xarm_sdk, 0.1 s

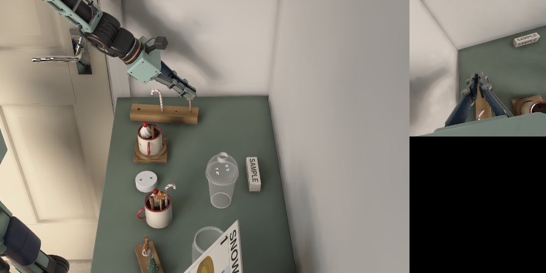R 494 413 959, 69 14 -71, 16 -99 -4, 5. Camera 632 -671 1842, -6 72 -69, 100 9 1
arm.set_servo_cartesian([493.9, 412.6, 958.9, -177.1, -44.8, 7.2])
arm.set_gripper_position(28)

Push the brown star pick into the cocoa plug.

arm.set_servo_cartesian([493.0, 411.5, 964.9, -177.1, -44.8, 7.2])
arm.set_gripper_position(0)
